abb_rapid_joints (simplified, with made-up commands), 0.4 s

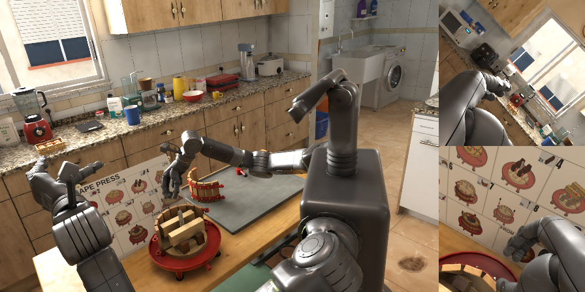R joints 65 27 -39 87 49 -95 70, 587 -136 1007, -9 48 -87, 89 -36 -29, 30, tips 15 24 124, 23 69 125, 6 69 125, -10 40 66, -21 39 60. L joints 59 41 -1 102 73 -59 77, 543 262 1353, 36 -93 2, -92 -36 -16, 96, tips 15 12 123, 21 -106 124, 4 -106 125, -13 -107 122, -28 -104 102. Torso joints 292. Base. Camera 13 671 1622, 37 -83 -41, -93 -36 -10
T_ROB_R: MoveAbsJ [65.0,26.8,-39.2,87.4,49.4,-94.6,70.1], v10, fine, tool0;
T_ROB_R: g_MoveTo 29.9;
T_ROB_R: Set_thumb [14.9,24.1,124.0];
T_ROB_R: Set_index [23.3,68.9,125.3];
T_ROB_R: Set_middle [6.2,69.2,125.0];
T_ROB_R: Set_ring [-9.8,40.0,66.1];
T_ROB_R: Set_little [-21.3,38.7,59.5];
T_ROB_L: MoveAbsJ [59.0,41.1,-0.6,102.3,72.9,-58.7,77.0], v10, fine, tool0;
T_ROB_L: g_MoveTo 96.0;
T_ROB_L: Set_thumb [15.0,12.0,123.1];
T_ROB_L: Set_index [21.1,-105.6,124.2];
T_ROB_L: Set_middle [4.0,-106.2,125.3];
T_ROB_L: Set_ring [-12.6,-106.9,121.5];
T_ROB_L: Set_little [-28.1,-104.4,102.2];
Set_torso [292.3];
Set_base [0.0,0.0,0.0];

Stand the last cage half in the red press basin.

T_ROB_R: MoveAbsJ [72.0,27.8,-42.0,77.6,54.7,-97.0,47.6], v150, fine, tool0;
T_ROB_R: g_MoveTo 30.0;
T_ROB_R: Set_thumb [15.0,24.2,124.0];
T_ROB_R: Set_middle [6.2,68.7,125.0];
T_ROB_R: Set_ring [-9.9,40.0,65.9];
T_ROB_R: Set_little [-20.5,38.8,58.8];
